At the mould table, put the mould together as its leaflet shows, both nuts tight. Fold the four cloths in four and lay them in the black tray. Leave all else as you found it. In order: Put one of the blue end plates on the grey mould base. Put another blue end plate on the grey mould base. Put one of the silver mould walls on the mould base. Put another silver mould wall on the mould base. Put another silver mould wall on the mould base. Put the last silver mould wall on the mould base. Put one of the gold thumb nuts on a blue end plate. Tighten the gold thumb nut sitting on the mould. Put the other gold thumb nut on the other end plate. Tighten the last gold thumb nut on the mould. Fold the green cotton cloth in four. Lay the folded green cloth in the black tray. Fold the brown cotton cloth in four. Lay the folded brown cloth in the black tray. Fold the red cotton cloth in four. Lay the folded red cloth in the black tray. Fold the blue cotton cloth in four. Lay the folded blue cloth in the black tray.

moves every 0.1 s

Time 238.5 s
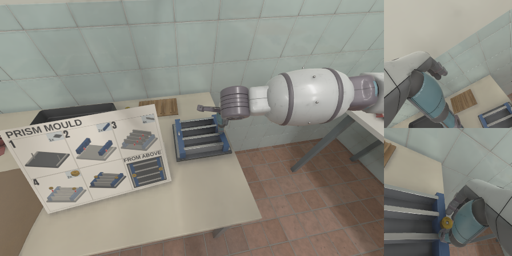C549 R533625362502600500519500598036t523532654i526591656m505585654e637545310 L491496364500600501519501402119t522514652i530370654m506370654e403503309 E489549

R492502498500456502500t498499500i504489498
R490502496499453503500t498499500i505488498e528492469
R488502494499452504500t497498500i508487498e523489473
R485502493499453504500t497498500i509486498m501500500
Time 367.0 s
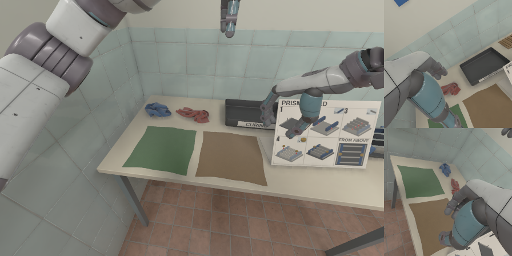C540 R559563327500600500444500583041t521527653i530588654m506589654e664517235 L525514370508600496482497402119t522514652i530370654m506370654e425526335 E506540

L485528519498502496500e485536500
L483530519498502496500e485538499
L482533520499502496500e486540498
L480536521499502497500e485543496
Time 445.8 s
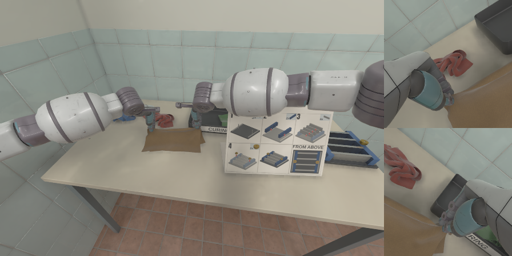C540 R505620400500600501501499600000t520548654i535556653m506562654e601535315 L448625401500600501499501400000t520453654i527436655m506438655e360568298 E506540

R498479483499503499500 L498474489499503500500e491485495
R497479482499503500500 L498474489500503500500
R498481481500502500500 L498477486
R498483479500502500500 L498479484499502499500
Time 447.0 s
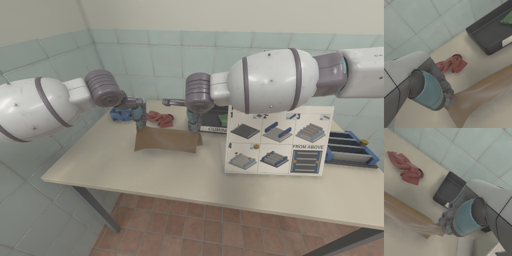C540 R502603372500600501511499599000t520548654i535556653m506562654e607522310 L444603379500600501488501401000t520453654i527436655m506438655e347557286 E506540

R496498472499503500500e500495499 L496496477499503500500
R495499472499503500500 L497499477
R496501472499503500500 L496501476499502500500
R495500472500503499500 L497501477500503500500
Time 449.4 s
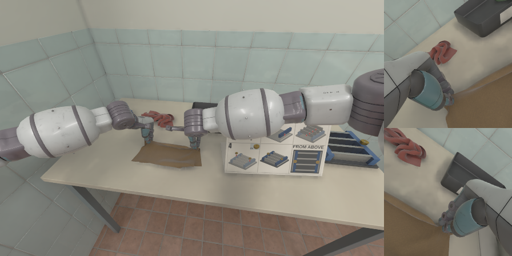C540 R503635379500600499518501598000t520548654i535556653m506562654e601540315 L446635389500600499482499402000t520453654i527436655m506438655e352569289 E506540

R503511518e495504502 L503510518
R503509515 L502507516
R502507512 L501506512
R502505509 L501504509
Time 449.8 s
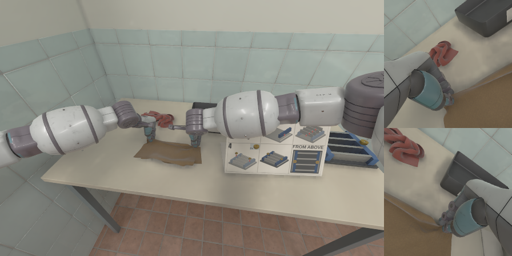C540 R503639385500600499518501598000t520548654i535556653m506562654e599542316 L447639396500600499482500402000t520453654i527436655m506438655e356570293 E506540

R501503505 L501502505
hold
hold
hold
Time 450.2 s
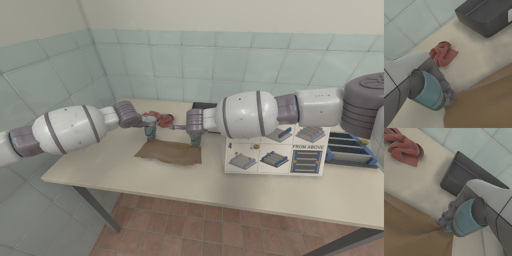C540 R504640386500600500518500598000t520548654i535556653m506562654e599542316 L447639397500600500482500402000t520453654i527436655m506438655e357571293 E506540

R500498504 L500500504
R501497508 L501499508
R501495512 L501498512
R502495514 L501498514
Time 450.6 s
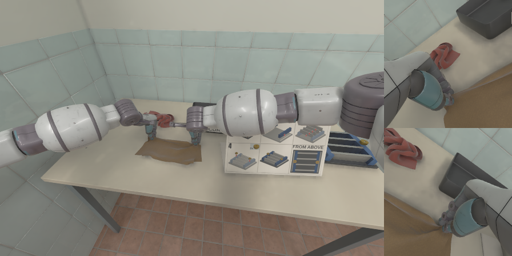C540 R504638389500600500518500598000t520548654i535556653m506562654e598542316 L447638400500600500482500402000t520453654i527436655m506438655e358571295 E506540

R502494515e496494502 L502497514
R502494514 L502497514
R501494513 L501498513
R501495511 L500498512
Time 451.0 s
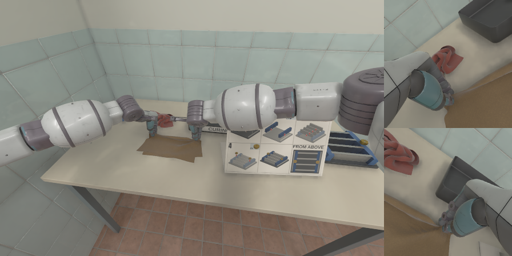C540 R504635394500600500518500598000t520548654i535556653m506562654e597540317 L448637405500600500482500402000t520453654i527436655m506438655e361571298 E506540

R501496509 L501498509501500500500
R502497506 L501498506e503496504
R501498503 L501499503
hold
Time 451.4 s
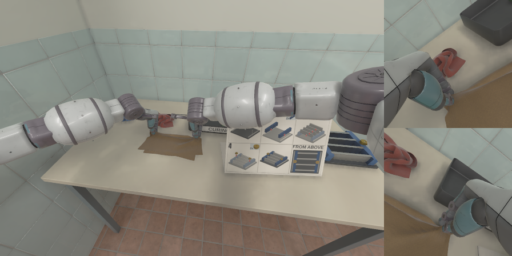C540 R505635397500600500518500598000t520548654i535556653m506562654e596540317 L448637408500600500482501402000t520453654i527436655m506438655e362570299 E506540

R500501500
hold
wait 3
R501500500
hold
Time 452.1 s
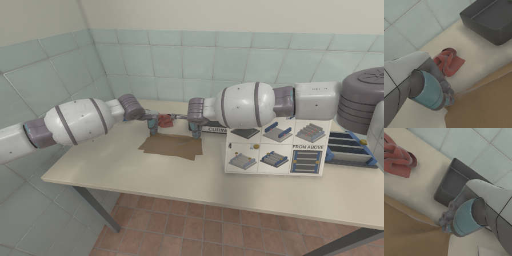C540 R505635397500600500518500598000t520548654i535556653m506562654e597540317 L448637407500600500482500402000t520453654i527436655m506438655e362571299 E506540

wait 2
R500499500t504528489i494492496m500494496 L499499501t504472489i501518492m500507495
R500498499t503512495i495502500m500504499 L500499502t503488495i502502499m500497498
R500497499t502494499i497515502m500512500 L500499503t502505499i503490500m500486500
R500497499t503486500i498521501m500512500 L500499502t502512499i503487500m500484500
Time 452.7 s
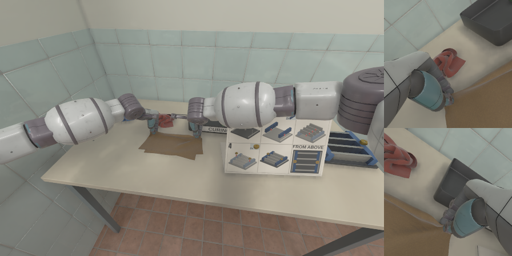C540 R505634397500600500518500598000t518549653i531563655m506567654e597540317 L448637408500600500482500402000t521452653i528433656m506433654e363571300 E506540

R500497499t504484500i498520500m500515501 L500499502t501515500i502483500m500485500
R500497498t501489500i499513500m500509501 L500499502t500510500i501491499m500493500
R500498499t500497500i500504500 Lt500503500i501497499
hold
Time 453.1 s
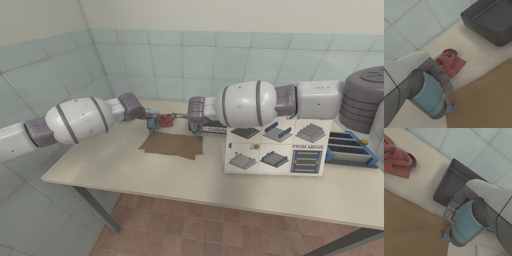C540 R505633396500600500519500598026t521534653i530582655m506581655e597539317 L448636409500600500482500402026t522465653i530419654m506419654e363570300 E506540

Ri500499500 Li500501500
Ri500499500 L500500500
hold
R500495499 L500495500t500503500i500497500m500498500
R500485498500499500500 L500486500500501500500
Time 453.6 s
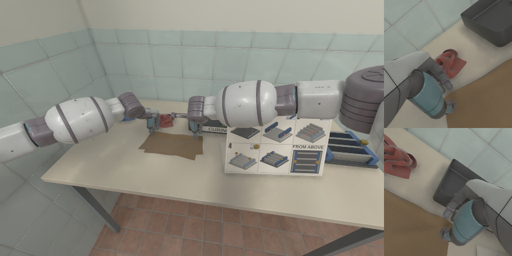C540 R505632396500600500518500598025t521535654i530580655m506581655e597539317 L448635409500600500482500402027t521466653i530419654m506418654e363570300 E506540

R500475497e505483497 L501477499500503500500m500498500
R500468494500498500500e507479496 L502472497500505500500
R502467487500496500500e512478493 L504474494500508500500
R504469479500493500500e520480489 L507482491500512500500
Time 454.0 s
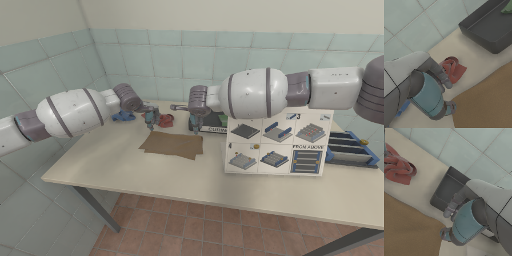C540 R506620392500600500514500599025t521535654i530580655m506581655e601532315 L449626407500600500473500404030t521468653i530417654m506417654e361567300 E506540

R507471474500491500500m500499500e524480486 L510488490500516500500
R507474471499490500500e525484485 L512494488499518500500
R508474471499490500500e524483484 L511495487499518500500
R507475471499490500500e524483483 L511495487499518499500
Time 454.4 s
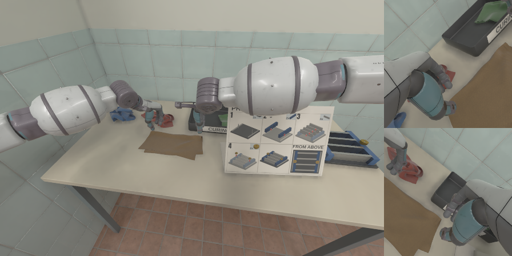C540 R508609381500600501501499600024t521535654i530580655m506580655e610525309 L454622402499600500451500413030t521468653i530417654m506417654e359564299 E506540

R507475470499490500500e524483482 L511495486500518499500
R507475470499490500500e525486481 L512496487500518499500
R508474470499490500500e523487481 L512497486499518500500
R508474471499491500500e523485480 L512495488499518500500
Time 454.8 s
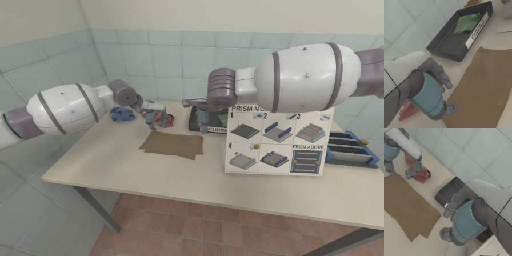C540 R511598369500600501487499599024t521535654i530580655m506580655e620518301 L458620397500600501431500428030t521468653i530417654m506417654e359563298 E506540

R510475471499491500500e524487479 L512496487499518500500
R513472471499490501500e526486474 L513495487500518499500
R517472471499490500500e529487471 L513498485499518499500
R520471471499490500500e530488468 L514499484499518500500
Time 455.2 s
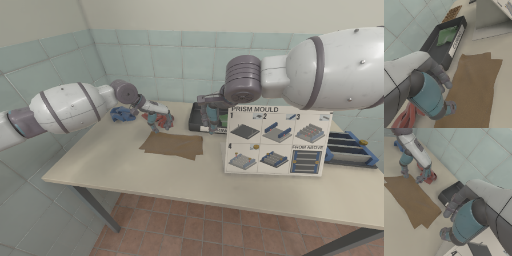C540 R517588357500600501474499596024t521535654i530580655m506580655e630514292 L463620391500600501415500448030t521468653i530417654m506417654e360564299 E506540

R521471472499490500500e529491467 L514500485499518500500
R521470472499490501500e528492465 L515499486500518500500
R521470472499490500500e528492464 L514498486499518500500
R522471472499490500500e525494464 L515499485499518500500
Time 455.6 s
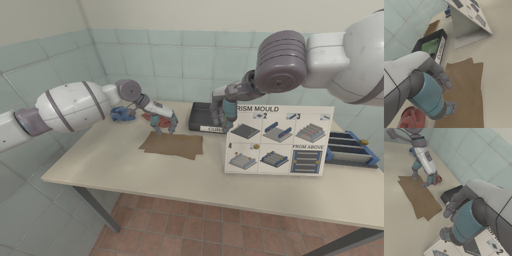C540 R525576345500600501460499592024t521535654i530580655m506580655e642510277 L469619385500600501404500471030t521468653i530417654m506417654e362565301 E506540

R521471473499490500500e525497464 L514499485499517500500
R519474475499491500500e523498466 L513499486499516500500
R517477478499492500500e518498470 L511499488499515500500
R515479482499493500500 L509499490499513500500
